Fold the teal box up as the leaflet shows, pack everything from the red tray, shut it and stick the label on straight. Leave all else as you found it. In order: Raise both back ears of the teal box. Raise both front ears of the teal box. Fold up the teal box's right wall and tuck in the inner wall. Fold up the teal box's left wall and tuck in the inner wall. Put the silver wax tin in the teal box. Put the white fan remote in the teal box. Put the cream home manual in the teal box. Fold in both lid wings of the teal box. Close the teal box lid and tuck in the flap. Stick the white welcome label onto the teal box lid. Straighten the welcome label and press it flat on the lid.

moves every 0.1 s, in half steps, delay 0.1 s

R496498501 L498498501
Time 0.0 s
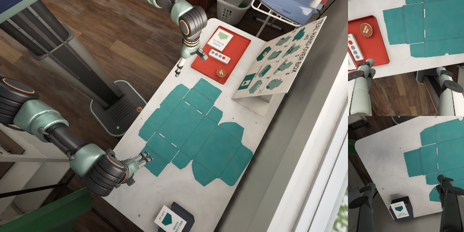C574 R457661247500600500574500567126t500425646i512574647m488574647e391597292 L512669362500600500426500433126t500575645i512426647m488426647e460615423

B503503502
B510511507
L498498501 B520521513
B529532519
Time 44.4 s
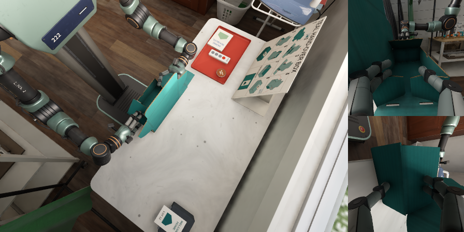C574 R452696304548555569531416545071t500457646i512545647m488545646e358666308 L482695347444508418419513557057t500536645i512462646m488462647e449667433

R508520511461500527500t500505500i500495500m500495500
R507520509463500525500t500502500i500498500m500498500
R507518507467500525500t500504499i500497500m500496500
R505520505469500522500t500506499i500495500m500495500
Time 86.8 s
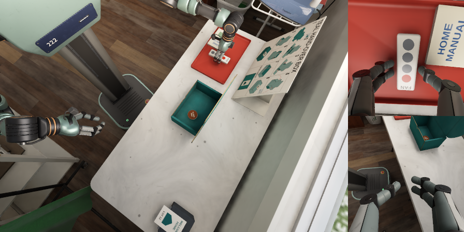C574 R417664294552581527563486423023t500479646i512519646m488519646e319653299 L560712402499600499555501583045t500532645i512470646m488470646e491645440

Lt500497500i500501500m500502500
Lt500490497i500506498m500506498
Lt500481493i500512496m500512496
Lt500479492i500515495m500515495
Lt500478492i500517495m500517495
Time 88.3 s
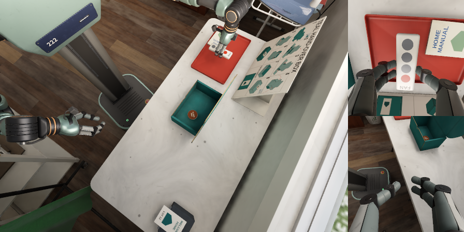C574 R417663294552581527563485423023t500479646i512519646m488519646e319652299 L556691394499600499555501583036t500527645i512474646m488474646e493641443

L425470369499502498500
L428478364494500494500
L433484360490500491500
L446494362491502493500
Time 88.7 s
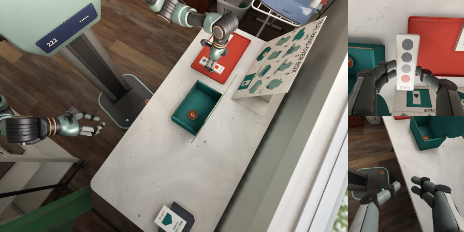C574 R417664293552581527562486423023t500479646i512519646m488519646e319653299 L541684366502600497556501583036t500527645i512474646m488474646e487653421

L454500359497502497500
L464508373506500504500
L470514394511500509500
L480520429509502507500
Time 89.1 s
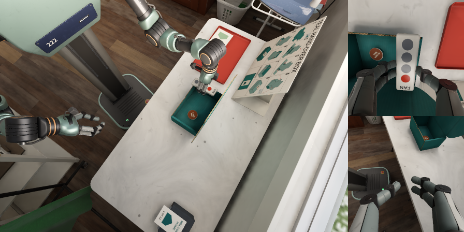C574 R417664293552581527562485423023t500479646i512519646m488519646e319653299 L531684338503600496557502582036t500527645i512474646m488474646e476655392

L488520458
L495512485
L497502499
hold
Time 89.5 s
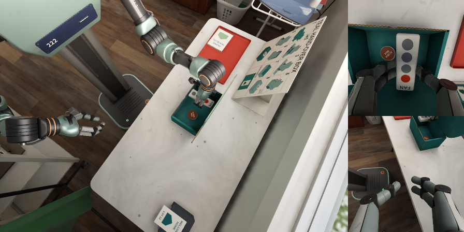C574 R417664293552581527562486423023t500479646i512519646m488519646e318652299 L528688327500600500558500582036t500527645i512474646m488474646e474651381

hold
hold
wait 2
L501498504
hold
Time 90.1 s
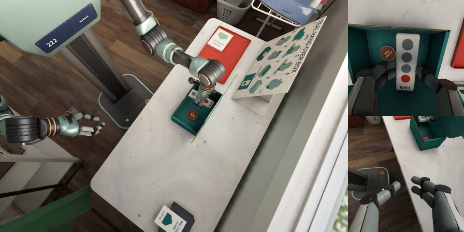C574 R417664293552581527562486423023t500479646i512519646m488519646e318652299 L528688327500600500558500582036t500527645i512474646m488474646e474651382

hold
hold
L508522497
L513550494
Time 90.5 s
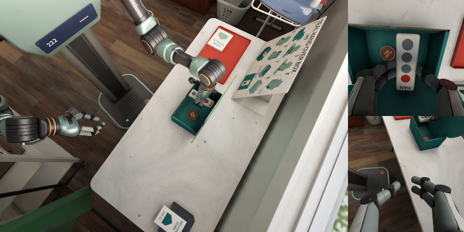C574 R417664293552581527562486423023t500479646i512519646m488519646e318652299 L528689327500600500558500582036t500527645i512474646m488474646e474651382

L511572494
L504580499
L499568503
L497552503
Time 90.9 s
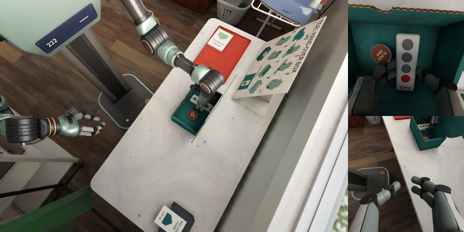C574 R417664293552581527562486423023t500479646i512519646m488519646e318652299 L530704325500600500557500582036t500527645i512474646m488474646e474651382

L500534500
L500526500t500484496i500513497m500513497
L501512502t500495499i500504499m500504499
L499502503t500501500i500499500m500499500
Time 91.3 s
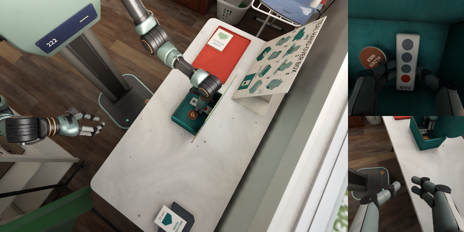C574 R417664293552581527562486423023t500479646i512519646m488519646e318652299 L530712325500600500557500582037t500528645i512474646m488474646e474652382

Lt500502500i500498500m500498500
Lt500502500i500497500m500497500
Lt500503500i500496500m500496500
hold
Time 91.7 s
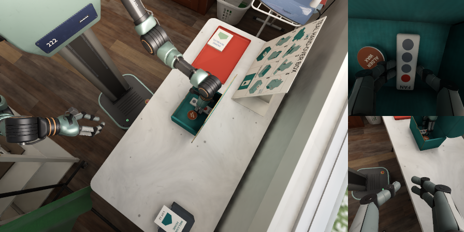C574 R417664293552581527562486423023t500479646i512519646m488519646e318652299 L530712326500600500557500582042t500531645i512471646m488471646e474652382

Lt500501500
hold
hold
L499466503
L499434503t500503500i500496500m500496500
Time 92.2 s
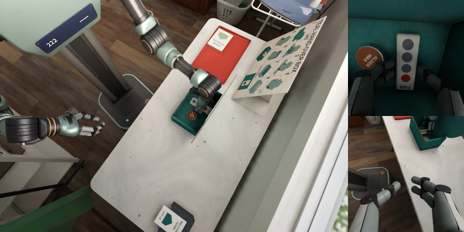C574 R417664293552581527562486423023t500479646i512519646m488519646e318652299 L530712326500600500557500582046t500532645i512469646m488469646e474652382

L500406500t500512500i500487500m500488500
L501394510t500521500i500480500m500480500
L513400549497500497500t500523500i500475500m500475500
L525424597494500496500t500527500i500473500m500473500
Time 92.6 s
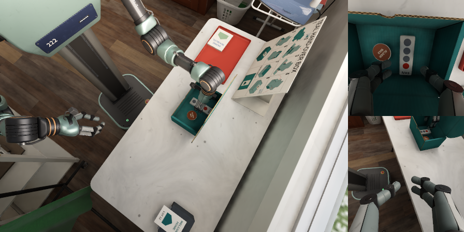C574 R417664293552581527562486423023t500479646i512519646m488519646e318652299 L530694326500600499558500582069t500543646i512457647m488458647e475651382

L534456634494502496500t500527498i500477499m500477499
L540480653495504498500t500527492i500474492m500473492
L542494657501506502500t500525487i500473486m500473486
L545496654508504506500t500518489i500479488m500479488
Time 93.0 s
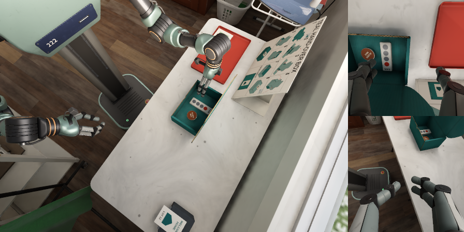C574 R417664293552581527563486423023t500479646i512519646m488519646e318652299 L537684351504600495559502581126t500577643i512426645m488425645e482655405

L550502652508504506500t500511492m500488492
L555508648506504504500
L563514645503506503500t500502498
L571518643
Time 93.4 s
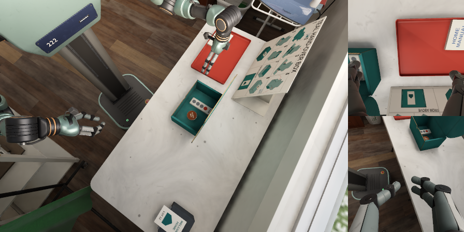C574 R417664293552581527562486423023t500479646i512519646m488519646e319652299 L547684382500600500561500579126t500595632i512405634m488405633e491646436

L574522640500504500500
L572522634499504498500
L566520623499504498500
L552516601502504499500
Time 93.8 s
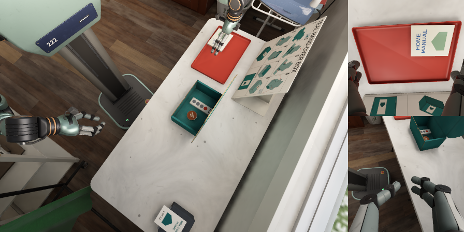C574 R417664294552581527562486423023t500479646i512519646m488519646e319652299 L563689412500600500564501577126t500596631i512405633m488404633e496631455

L539510575
L523506549
L510502522
hold
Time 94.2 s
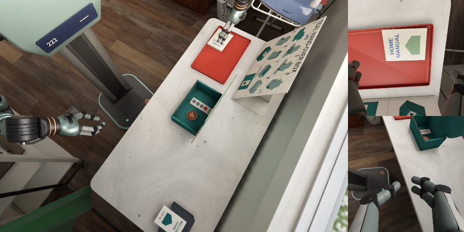C574 R417664294552581527562486423023t500479646i512519646m488519646e319653299 L572692428499600500565501576126t500596631i512405633m488404633e497627456

L497496499499500498500
hold
hold
hold
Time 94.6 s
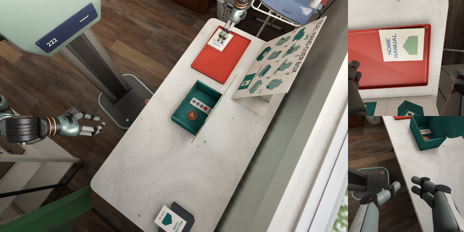C574 R417664294552581527563485423023t500479646i512519646m488519646e319653299 L572692429500600500565500576126t500596631i512405633m488404633e497627456

hold
hold
L496496499
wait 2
L497498499
hold
L498502501t500497502i500503501m500503502
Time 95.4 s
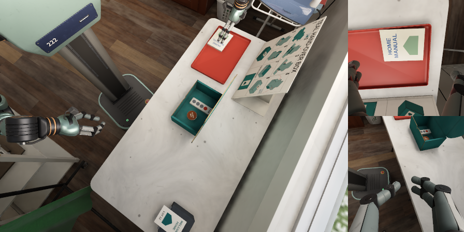C574 R417664294552581527562486423023t500479646i512519646m488519646e319653299 L572692429500600500565500576126t500596631i512405633m488404633e497627457

L498524501i500501500m500502501
L498552501t500498502i500502501m500503501
L498572501t500498501i500501501m500501501
L498576501t500501499i500501500
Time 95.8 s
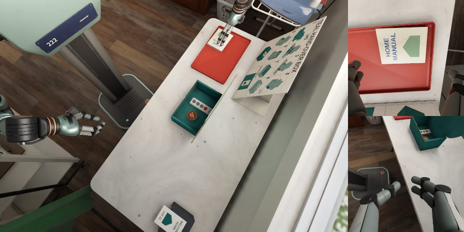C574 R417664294552581527562485423023t500479646i512519646m488519646e319653299 L572700429500600500565500576126t500593633i512407634m488407634e497630454

L498564501t500501500
L498544501t500498502i500503502m500504502
L498526501t500499501i500502501m500501500
L499516503t500496503i500503502m500501500
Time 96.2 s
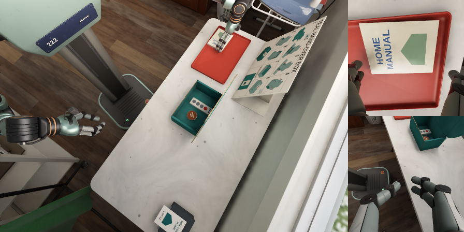C574 R417664294552581527562486423023t500479646i512519646m488519646e319653299 L572712429500600500565501576126t500593634i512409635m488409636e496636447

L499506503500502500500t500499501i500499500m500501501
L501498502t500496502i500501501m500504503
L501494502t500495504i500504503m500505504
L499494503t500496503i500505504m500505504
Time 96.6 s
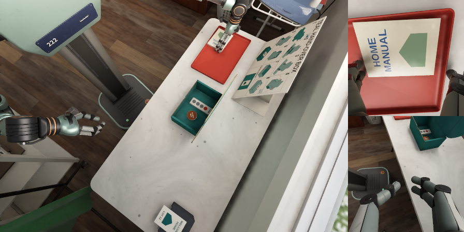C574 R417664294552581527563486423023t500479646i512519646m488519646e319653299 L573714429500600500566501575126t500589636i512410636m488411637e497636445

L499494503502502499500t500497503m500505504
L499492503t500499501i500500499m500501501
L499492503t500497502i500502501m500503501
L499494504t500491504i500507503m500507503
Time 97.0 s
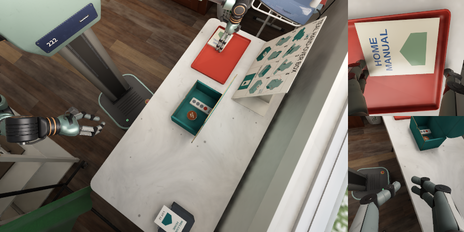C574 R417664294552581527562486423023t500479646i512519646m488519646e319653299 L573713430500600500567500575126t500586639i512414639m488415641e497636446

Lt500489505i500509505m500509504
Lt500491504
hold
L497498499t500497502i500501501m500501501
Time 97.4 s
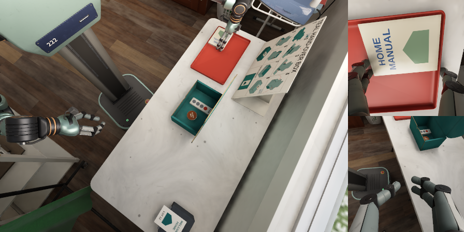C574 R417664294552581527563485423023t500479646i512519646m488519646e319653299 L573712430500600501567500575126t500578643i512421642m488423644e497636446

Lt500497502i500502501m500502501
Li500503501
Lt500492503i500507504m500506503
Lt500501500i500503503m500500501
Lt500501500i500504503
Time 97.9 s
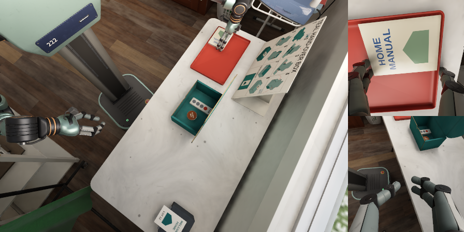C574 R417664294552581527562486423023t500479646i512519646m488519646e319653299 L573712430500600501567500575126t500577644i512421643m488424645e497636446

L501500497498496501500
L506500494500486500500i500505503
L511498490499478498500
L514498491499476498500t500498501i500505502
